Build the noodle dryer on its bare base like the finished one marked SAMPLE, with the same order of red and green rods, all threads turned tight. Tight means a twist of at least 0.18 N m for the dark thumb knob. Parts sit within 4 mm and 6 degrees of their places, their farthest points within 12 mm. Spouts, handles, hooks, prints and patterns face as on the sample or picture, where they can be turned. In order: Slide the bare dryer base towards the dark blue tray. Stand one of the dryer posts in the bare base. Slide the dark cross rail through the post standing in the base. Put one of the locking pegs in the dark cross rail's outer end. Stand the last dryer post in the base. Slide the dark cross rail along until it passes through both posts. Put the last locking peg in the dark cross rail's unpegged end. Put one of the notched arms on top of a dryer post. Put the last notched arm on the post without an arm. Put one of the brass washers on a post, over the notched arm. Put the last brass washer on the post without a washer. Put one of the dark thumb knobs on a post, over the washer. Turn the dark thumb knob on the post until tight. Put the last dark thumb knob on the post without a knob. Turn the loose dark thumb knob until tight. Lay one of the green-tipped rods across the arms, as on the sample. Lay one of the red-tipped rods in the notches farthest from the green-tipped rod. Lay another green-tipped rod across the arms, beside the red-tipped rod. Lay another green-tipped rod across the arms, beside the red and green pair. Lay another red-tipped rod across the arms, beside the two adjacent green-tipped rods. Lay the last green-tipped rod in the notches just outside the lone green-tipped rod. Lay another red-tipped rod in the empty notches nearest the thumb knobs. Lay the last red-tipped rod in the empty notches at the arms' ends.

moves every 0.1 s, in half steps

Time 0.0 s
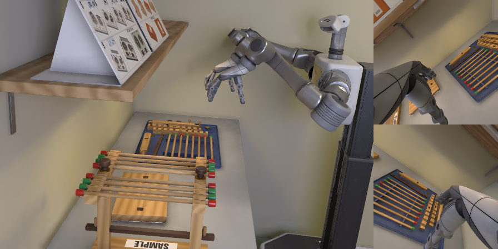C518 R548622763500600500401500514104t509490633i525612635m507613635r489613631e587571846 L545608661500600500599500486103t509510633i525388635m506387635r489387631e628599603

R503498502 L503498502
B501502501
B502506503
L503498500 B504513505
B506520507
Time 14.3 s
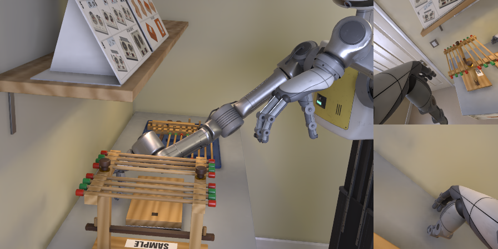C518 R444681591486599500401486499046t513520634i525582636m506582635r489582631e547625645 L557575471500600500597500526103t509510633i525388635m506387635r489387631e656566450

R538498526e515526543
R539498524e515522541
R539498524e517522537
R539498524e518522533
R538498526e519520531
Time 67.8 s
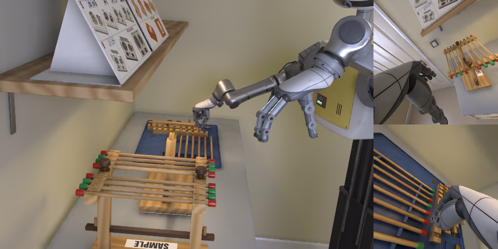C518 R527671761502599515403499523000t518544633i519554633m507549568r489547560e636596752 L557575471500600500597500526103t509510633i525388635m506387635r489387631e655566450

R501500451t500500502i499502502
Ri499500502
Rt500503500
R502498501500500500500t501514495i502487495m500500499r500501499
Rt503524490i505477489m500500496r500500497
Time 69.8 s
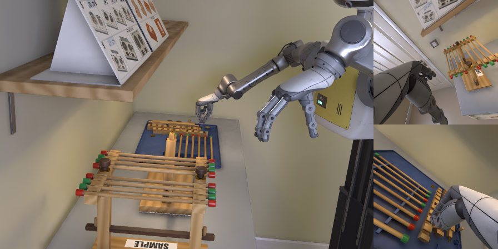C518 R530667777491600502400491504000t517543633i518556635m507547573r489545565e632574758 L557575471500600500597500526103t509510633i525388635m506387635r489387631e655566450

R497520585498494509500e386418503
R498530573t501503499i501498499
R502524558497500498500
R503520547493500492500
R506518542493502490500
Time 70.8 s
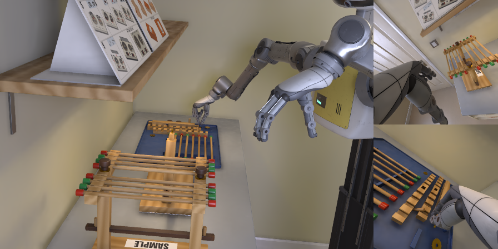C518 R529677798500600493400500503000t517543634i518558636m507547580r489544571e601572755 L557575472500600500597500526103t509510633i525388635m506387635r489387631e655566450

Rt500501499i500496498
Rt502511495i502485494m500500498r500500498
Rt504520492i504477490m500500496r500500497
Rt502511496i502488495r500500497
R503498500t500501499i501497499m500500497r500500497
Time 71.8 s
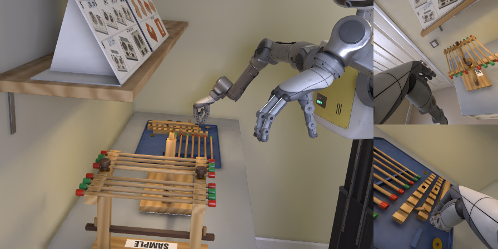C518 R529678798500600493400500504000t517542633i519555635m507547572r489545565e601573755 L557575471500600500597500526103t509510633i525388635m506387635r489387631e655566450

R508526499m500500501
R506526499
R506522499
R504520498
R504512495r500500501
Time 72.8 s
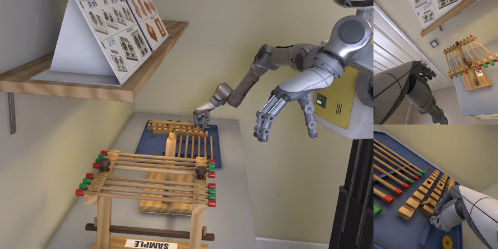C518 R530685796500600493400500504000t517542633i519555635m507547573r489545566e602579754 L557575472500600500597500526103t509510633i525388635m506387635r489387631e655566450

R500498493
R502498497
hold
hold
R503488500
R503480502t500499500i500501500m500500501
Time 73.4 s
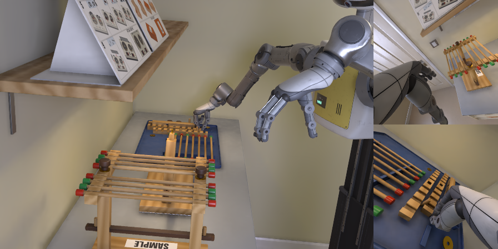C518 R530685796500600493400500504000t517542633i519555635m507547573r489545566e602578755 L557575472500600500597500526103t509510633i525388635m506387635r489387631e655566450

R503472500t499492501i499510502m500500504r500499503
R501470498499500502500t498486501i498517501m500500506r500499505
R498468496496502502500t498487500i498517500m500500506r500499505
R496470492494504501500t499492500
R491470489492504501500
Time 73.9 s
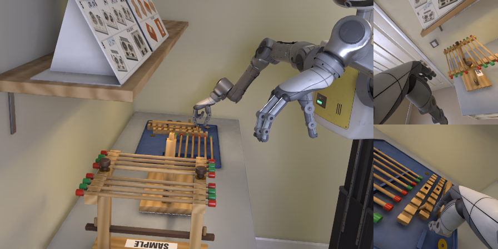C518 R529678795499600491400499505016t515528634i517573636m507547580r489543571e602571755 L557575471500600500597500526103t509510633i525388635m506387635r489387631e655566450

R491472486490504500500i499501500
R491472486490504500500
R492474487490504500500t500501500
R496484492
R501492498497502500500
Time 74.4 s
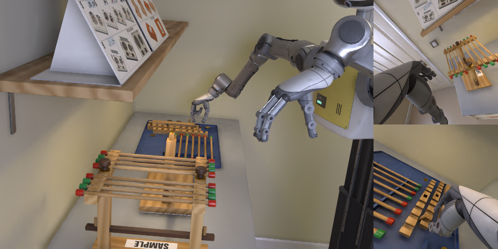C518 R526672792498599483400500508017t515528634i516575636m507547581r489543571e601567755 L557575471500600500597500526103t509510633i525388635m506387635r489387631e655566450

hold
hold
hold
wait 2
R497504483504500498500
R492512470508498496500
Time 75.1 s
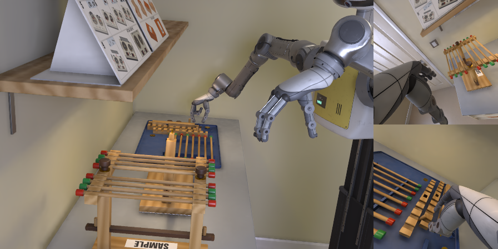C518 R526672791499599483400500509017t515528634i516575636m507547581r489543571e601567755 L557575472500600500597500526103t509510633i525388635m506387635r489387631e655566450

R492516470508498493500
R497518478
R499518487504500498500
R503518492
R504516495
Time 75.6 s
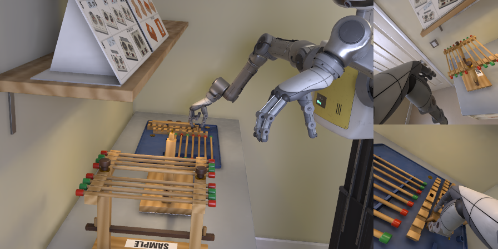C518 R525678786502599488400503508017t515528634i516575636m507547581r489543571e600568755 L557575471500600500597500526103t509510633i525388635m506387635r489387631e655566450

R502512497
R502506497
hold
R503498500
hold
Ri500498500
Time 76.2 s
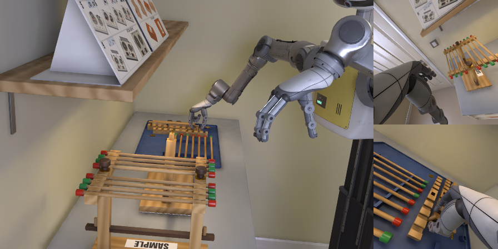C518 R525680786502599488400503508017t515528634i516575636m507547581r489543571e600570755 L557575471500600500597500526103t509510633i525388635m506387635r489387631e655566450

Rt500504500i500495500
Ri500494500
Ri501494500
Rt500499500i501493500
Ri501493499
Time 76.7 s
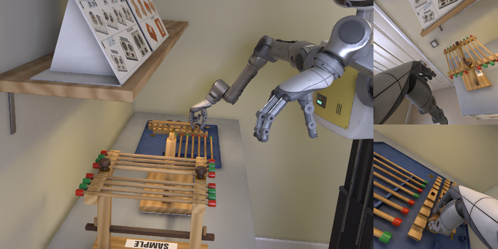C518 R525680786502599488400503508011t515530634i517567636m507547581r489543571e600570755 L557575471500600500597500526103t509510633i525388635m506387635r489387631e655566450

Ri501493499
Ri501494500
Rt500506499i500494498m500500499
Rt501508498i501494497m500500498r500500498
Rt501507499m500500497r500500497
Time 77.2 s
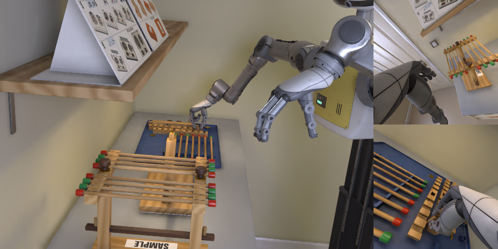C518 R525680786502599488400503508003t516533633i518558634m507547579r489544570e600570755 L557575471500600500597500526103t509510633i525388635m506387635r489387631e655566450

Rt501506499i501495499m500500497
R501498498t500505499m500500497r500501498
Rt500506499i501494499r500501498
Rt500508498i501493497m500500498
Rt500510498i501491497m500500498r500500498
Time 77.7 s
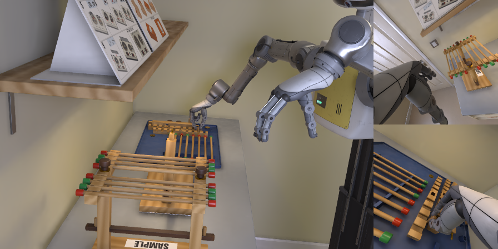C518 R525680786502599488400503508002t516535633i518557634m507547575r489544567e600570755 L557575471500600500597500526103t509510633i525388635m506387635r489387631e655566450

Rt501511497i502490496
R503496500t501512496i502489496m500500498
R503490500t501514496i502487495r500500499
R502484501t501514496i502486495
R502480501t501516495i502485494m500500499r500501498
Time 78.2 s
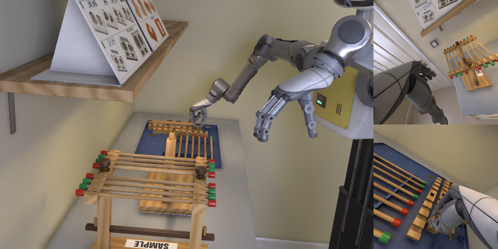C518 R525678786502599488400503508001t516535634i519556635m507547573r489544565e600568755 L557575472500600500597500526103t509510633i525388635m506387635r489387631e655566450

R502480501t502518494i503484493m500500498
R502480501t502519494i503483493
R502480501t502520494i502482492r500500499
R502480501t502521493i497482491m500500499
R502480501t503522492i497480490
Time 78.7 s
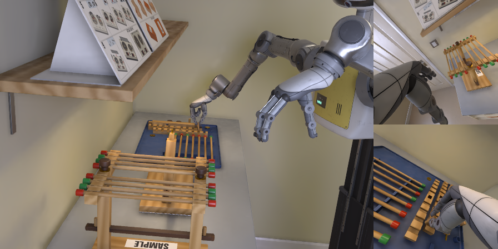C518 R525673787502599488400503508000t516536634i520555635m507548571r489545563e600565755 L557575471500600500597500526103t509510633i525388635m506387635r489387631e655566450

R502486501t503521493i501482492m500501498r500501498
Rt503513496i501490496m500501498
Rm500501498r500501498
hold
hold
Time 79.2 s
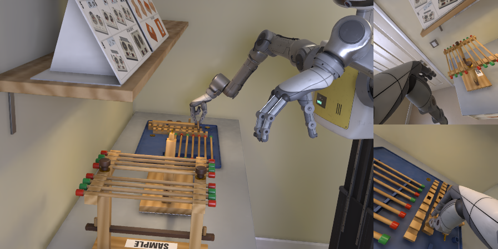C518 R525672787502599488400503508001t516535634i518556635m507549568r489546560e600563755 L557575471500600500597500526103t509510633i525388635m506387635r489387631e655566450

R505492479
R508488456502498501500
R510482433502494501500
R510478418503494502500
R510480418503494500500t503516495i503485494e527460500
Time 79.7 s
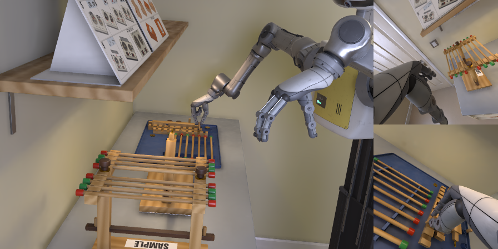C518 R525670775501599489400502506001t516536634i518556635m507549568r489546560e604555755 L557575471500600500597500526103t509510633i525388635m506387635r489387631e655566450

R512486427501494498500t503519494i503482493e541486505
R507484433500494500500t503521493i503480491e568520512
R508480432502496501500t504525491i502476488e590550516
R509474413503494500500t504525491m500500499e595566513
R506472400504492501500t504525490e576570504
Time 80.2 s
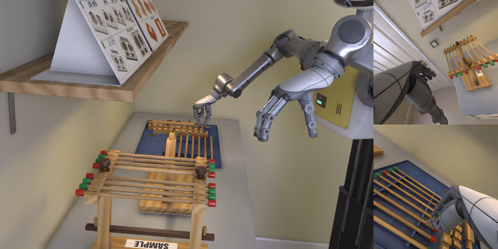C518 R528665753503600492400503501000t516536634i518555635m507549568r489546560e623563758 L557575472500600500597500526103t509510633i525388635m506387635r489387631e655566450

R506472390503492502500t505528489i505475487e556560499
R503474388503492502500t505529488e532548496
R503478388503492502500t505528489e514544495
R503482388503492500500t505528489
R502480390503494500500
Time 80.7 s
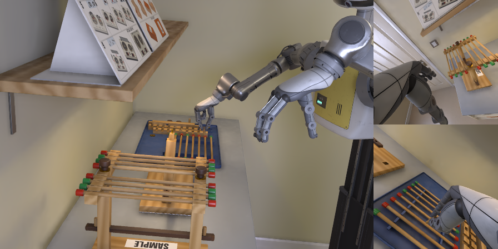C518 R529659724502600496400502494000t516536634i518555635m507549567r489546560e631577757 L557575471500600500597500526103t509510633i525388635m506387635r489387631e655566450

R500480391502494501500
R499482390500492500500
R496484388501492498500
R493484388503494500500
R490486389502494501500
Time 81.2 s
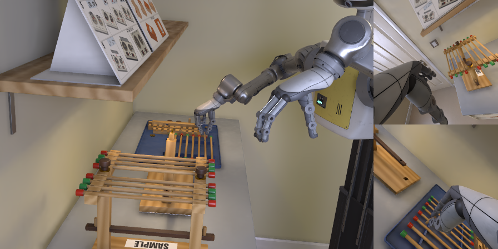C518 R527655695502600500401502489000t516536634i518555635m507549567r489546560e621589755 L557575471500600500597500526103t509510633i525388635m506387635r489387631e655566450

R488488392500494500500
R486490391501494498500
R486490391501494498500
R486488391500494500500
R486490391500494503500
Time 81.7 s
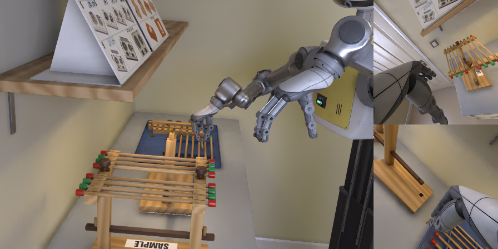C518 R524653669503600501401503484000t516536634i518555635m507549567r489546560e599607745 L557575471500600500597500526103t509510633i525388635m506387635r489387631e655566450

R489490390500492503500
R492488390500492503500
R492488390499492504500e417556417
R493488391500492507500e423550412
R493488391500492507500e430546406
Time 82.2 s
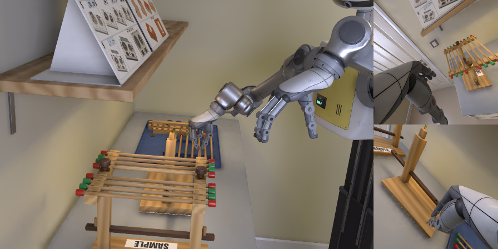C518 R520650636498600503403498477000t516536634i518555635m507549567r489546560e578623724 L557575471500600500597500526103t509510633i525388635m506387635r489387631e656566450

R496488390500492507500e436540401
R498488392500492507500e442534400
R500488391498492509500e446528401
R500488391497490510500t505527489i505477488
R499488393499490512500t505527489
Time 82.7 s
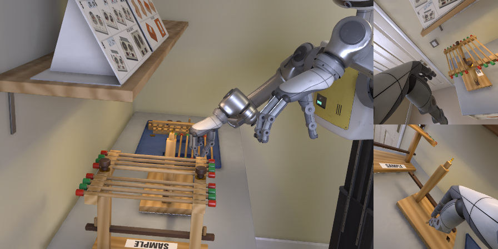C518 R519647607490599502405491469000t516536634i518555635m507549567r489546560e562632698 L557575471500600500597500526103t509510633i525388635m506387635r489387631e656566450

R496488393499490512500t505527489
R494488394497490510500t504518494i503484493e463500406
R486488393497490510500e462492410
R477488396498490509500t504521492i504481491e465486412
R463490406498490506500t504524491i504478489e468482422
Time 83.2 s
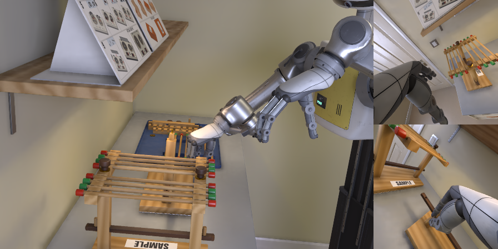C518 R514645578481598501409483461000t516536634i518555635m507549567r489546560e553632672 L557575471500600500597500526103t509510633i525388635m506387635r489387631e656566450

R441492417498490503500t504527490i505476488e467474436
R427494434497490500500t504528489i505475487e465468452
R420496454496492499500t505528489e469466468
R427502471495494496500t504528489
R447512484
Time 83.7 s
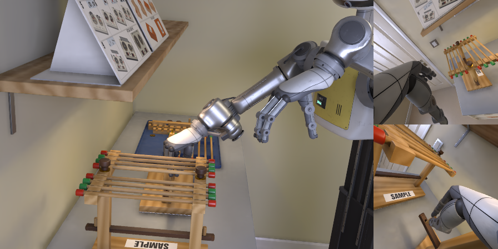C518 R496645563482598499412484455000t516536634i518555635m507549567r489546560e544624660 L557575471500600500597500526103t509510633i525388635m506387635r489387631e656566450

R470516493496498499500
R489512502
Rt504526490i504476488
Rt504518494i503484493
Rt503513497i502489496
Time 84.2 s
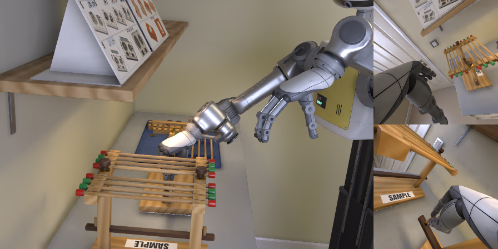C518 R493647562482598497412483455000t516536634i521555635m507549567r489546560e544624659 L557575471500600500597500526103t509510633i525388635m506387635r489387631e656566450

Rt503513496
R500498503i499488495
Rt503512496
hold
hold
Rt504514496i502489495
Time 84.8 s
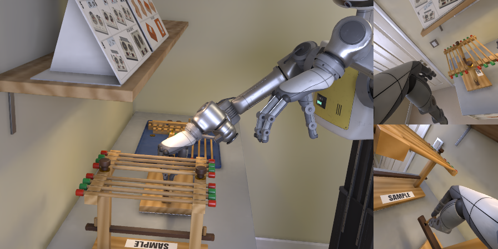C518 R493647562482598497412483455001t516535634i518556635m507549567r489546560e544624659 L557575471500600500597500526103t509510633i525388635m506387635r489387631e656566450

hold
R501498506
hold
R501498506
hold
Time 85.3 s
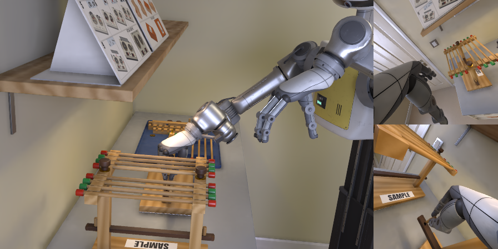C518 R493647563482598497412483455001t516536634i518556635m507549567r489546560e544624660 L557575471500600500597500526103t509510633i525388635m506387635r489387631e656566450

hold
Rt503514496
R503498502503500500500t504517494i503484493
R503498502504500501500t504518494
R502500501504500501500
R502502501504500501500
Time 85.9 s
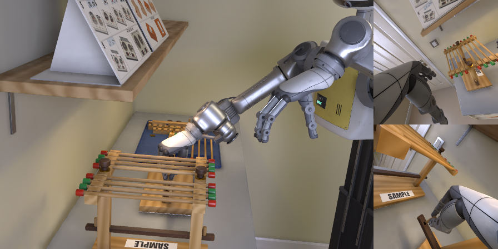C518 R493647563482598499412484455000t516536634i518556635m507549567r489546560e544624659 L557575471500600500597500526103t509510633i525388635m506387635r489387631e656566450

R503504502
R502506504
R502506504
R500504503
R502504501
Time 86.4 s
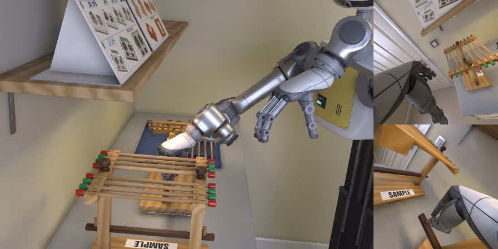C518 R493649563482598501412484454000t516536634i518556635m507549567r489546560e544624659 L557575471500600500597500526103t509510633i525388635m506387635r489387631e656566450

R502504501
hold
hold
hold
R502500501
R503504500504500501500
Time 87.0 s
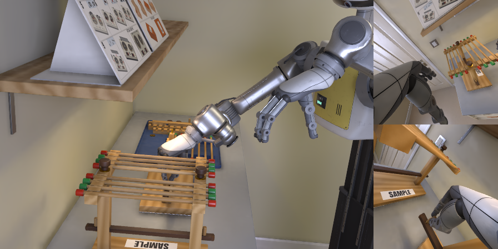C518 R493650562482598501412484454000t516536634i518556635m507549567r489546560e545624658 L557575471500600500597500526103t509510633i525388635m506387635r489387631e656566450

R501506498507500500500
R501506496508500499500
R501506496508500499500
R502508497510500500500
R502506497510500500500
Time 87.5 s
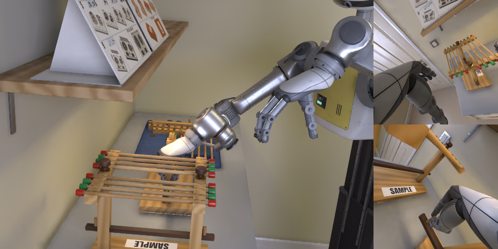C518 R493652561483598508412488453000t516536634i518556635m507549567r489546560e544623654 L557575471500600500597500526103t509510633i525388635m506387635r489387631e656566450

R502508497510500500500
R501508496507500500500
R501508496507500500500
R501508498506500499500
R502508501504500501500
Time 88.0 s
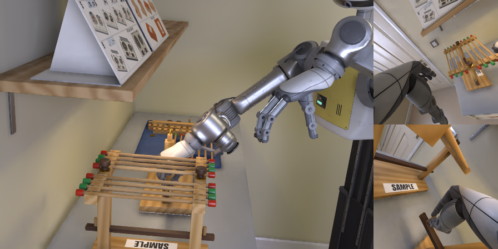C518 R493654560483597515412492453000t516536634i518556635m507549567r489546560e543622650 L557575471500600500597500526103t509510633i525388635m506387635r489387631e656566450

R502510504503500500500t504520493i504481491
R502512504t504524491i504477489
R502514504t505528489i506474487
R502514504t505531487i506470484
R501514506t506535484i507467481e499500502
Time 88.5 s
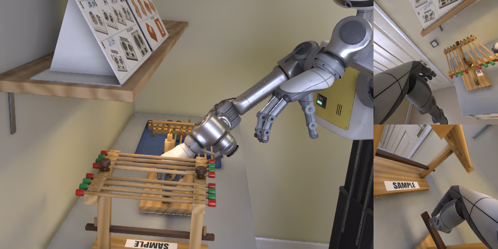C518 R493657560483597517412493452000t516537634i518555635m507549567r489546560e544622650 L557575471500600500597500526103t509510633i525388635m506387635r489387631e656566450

R501514506t506537482i508466479
R501510506t506537482
Rt506536482
Rt506536483
Rt506536483
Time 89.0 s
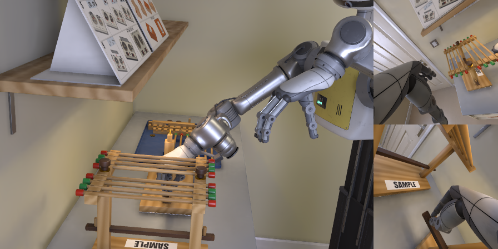C518 R493658560483597517412493452000t516537634i518555635m507549567r489546560e544622650 L557575471500600500597500526103t509510633i525388635m506387635r489387631e656566450

Rt505532486i507469481
R502500507497500500500t502516495i503485494
R502496507492500501500t500500499i500501500
R501490508490500500500t500499500
R501486508488500499500i498500499
R502486507490500500500i499500500
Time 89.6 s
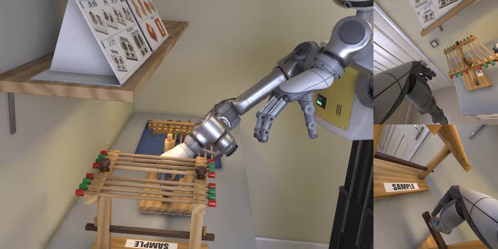C518 R493656561483598511412490453002t516534634i518557635m507549567r489546560e544623653 L557575471500600500597500526103t509510633i525388635m506387635r489387631e656566450

R505486504489500502500t500500499i499501500
R504478501t500496499i499506499m500500502r500499502
R506468502t498492500i498513499r500498505
R519466504t499494500i499512500m500498507r500497507
R537472510502498504500t500498501i499507501m499498509r500498507
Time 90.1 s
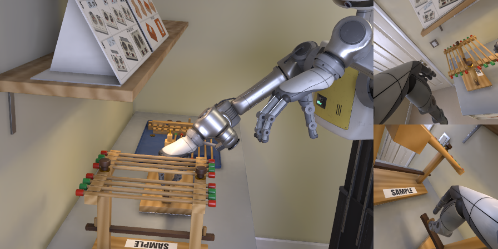C518 R495650560482598506412487453014t515528634i517569634m507548571r489544565e544624655 L557575471500600500597500526103t509510633i525388635m506387635r489387631e656566450

R560496519504496505500t500502501r500499505e510512517
R577522527502494504500m500501504r500500503e520526530
R574550524m500500502r500500502
R558572515500502497500m500500502
R537574507499504494500m500500502
